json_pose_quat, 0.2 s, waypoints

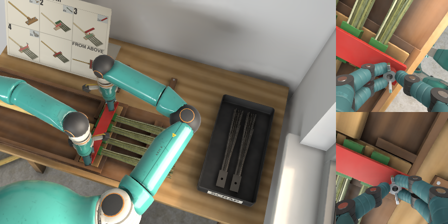R 512 -136 67, 1 1 -100, 97 25 1, 7, tips 0 -11 145, 12 11 146, -12 15 146. L 310 -89 65, 0 0 -100, -97 -25 0, 8, tips 0 13 145, 12 -13 146, -12 -13 146. Base. Camera -141 -347 1269, 47 0 -88, 7 -100 4
{"right": {"position": [0.512, -0.136, 0.067], "rotation": [0.000, 0.612, 0.790, 0.004], "gripper": 0.007, "thumb": [0.000, -0.011, 0.145], "index": [0.012, 0.011, 0.146], "middle": [-0.012, 0.015, 0.146]}, "left": {"position": [0.310, -0.089, 0.065], "rotation": [0.002, -0.790, 0.613, -0.002], "gripper": 0.008, "thumb": [0.000, 0.013, 0.145], "index": [0.012, -0.013, 0.146], "middle": [-0.012, -0.013, 0.146]}, "base": [0.000, 0.000, 0.000]}

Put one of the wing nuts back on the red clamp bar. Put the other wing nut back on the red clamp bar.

{"right": {"position": [0.513, -0.137, 0.066], "rotation": [-0.003, 0.734, 0.679, 0.002], "gripper": 0.000, "thumb": [0.000, 0.000, 0.141], "index": [0.012, 0.005, 0.143], "middle": [-0.012, 0.003, 0.142]}, "left": {"position": [0.310, -0.089, 0.064], "rotation": [0.001, -0.680, 0.733, -0.002], "gripper": 0.000, "thumb": [0.000, 0.003, 0.141], "index": [0.012, -0.005, 0.143], "middle": [-0.012, -0.006, 0.143]}}
